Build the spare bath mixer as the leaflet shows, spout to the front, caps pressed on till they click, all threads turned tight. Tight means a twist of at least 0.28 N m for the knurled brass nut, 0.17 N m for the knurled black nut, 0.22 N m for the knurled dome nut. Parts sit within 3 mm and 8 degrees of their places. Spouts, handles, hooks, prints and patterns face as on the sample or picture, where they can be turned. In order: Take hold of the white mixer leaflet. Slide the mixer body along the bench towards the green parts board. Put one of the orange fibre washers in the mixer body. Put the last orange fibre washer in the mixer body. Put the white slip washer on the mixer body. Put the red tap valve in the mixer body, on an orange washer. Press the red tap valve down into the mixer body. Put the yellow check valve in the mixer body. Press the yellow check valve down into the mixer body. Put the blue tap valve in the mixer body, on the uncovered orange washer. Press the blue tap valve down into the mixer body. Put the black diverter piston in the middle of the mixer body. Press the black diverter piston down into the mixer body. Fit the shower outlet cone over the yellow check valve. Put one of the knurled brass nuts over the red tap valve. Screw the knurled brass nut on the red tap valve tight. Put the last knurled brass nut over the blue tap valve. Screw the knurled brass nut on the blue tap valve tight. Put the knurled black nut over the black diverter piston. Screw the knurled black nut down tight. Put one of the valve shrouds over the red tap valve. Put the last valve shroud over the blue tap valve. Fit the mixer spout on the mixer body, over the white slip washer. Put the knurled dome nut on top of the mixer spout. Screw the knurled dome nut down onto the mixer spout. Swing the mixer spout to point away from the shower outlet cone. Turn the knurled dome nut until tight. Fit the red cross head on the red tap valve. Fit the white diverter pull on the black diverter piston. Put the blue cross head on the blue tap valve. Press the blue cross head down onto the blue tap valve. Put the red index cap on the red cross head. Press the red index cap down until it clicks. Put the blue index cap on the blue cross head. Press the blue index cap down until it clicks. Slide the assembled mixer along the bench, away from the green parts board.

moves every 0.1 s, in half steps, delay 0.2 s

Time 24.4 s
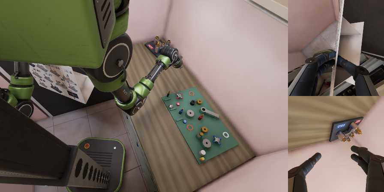C555 R565659444516556581425454547075t500453645i512545647m488545647e494641339 L369645401471596497536513592000t500507644i512493646m488493646e367646322

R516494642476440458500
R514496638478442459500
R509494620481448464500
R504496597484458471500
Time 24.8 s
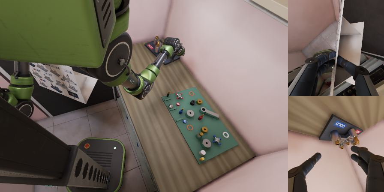C555 R567660468503565576404480521075t500453645i512545647m488545647e503632356 L369645401471596497536513592000t500507644i512493646m488493646e367646322

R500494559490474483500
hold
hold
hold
